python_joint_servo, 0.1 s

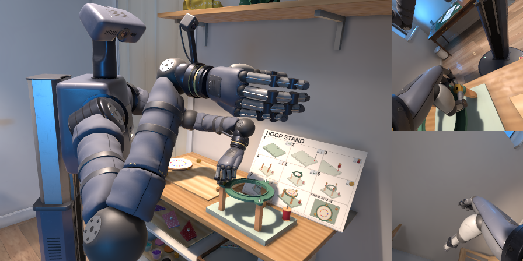R joints 33 66 14 142 15 -108 136, 427 -470 555, 99 -13 0, -13 -99 -7, 96, tips 15 -12 123, 21 106 124, 4 106 125, -13 107 122, -28 104 102. L joints 65 28 -70 89 103 -87 -75, 450 46 131, 0 0 -100, 67 74 0, 10, tips 22 -29 107, 18 -63 109, 7 -45 63, -10 -43 56, -22 -42 50. Torso joints 717. Base. Camera 227 -932 600, 11 96 -26, 99 -10 4
right.servo_j([0.576, 1.154, 0.252, 2.472, 0.255, -1.883, 2.368])
right.gripper.move(0.096)
right.move_thumb(0.015, -0.012, 0.123)
right.move_index(0.021, 0.106, 0.124)
right.move_middle(0.004, 0.106, 0.125)
right.move_ring(-0.013, 0.107, 0.122)
right.move_little(-0.028, 0.104, 0.102)
left.servo_j([1.128, 0.480, -1.215, 1.560, 1.801, -1.523, -1.303])
left.gripper.move(0.010)
left.move_thumb(0.022, -0.029, 0.107)
left.move_index(0.018, -0.063, 0.109)
left.move_middle(0.007, -0.045, 0.063)
left.move_ring(-0.010, -0.043, 0.056)
left.move_little(-0.022, -0.042, 0.050)
torso.move(0.717)
base.move(0.000, 0.000, 0.000)

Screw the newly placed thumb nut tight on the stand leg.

right.servo_j([0.580, 1.155, 0.247, 2.471, 0.255, -1.884, 2.370])
left.servo_j([1.127, 0.479, -1.218, 1.554, 1.801, -1.529, -1.311])
left.gripper.move(0.000)
left.move_thumb(0.020, -0.045, 0.100)
left.move_index(0.021, -0.046, 0.099)
left.move_little(-0.021, -0.041, 0.051)
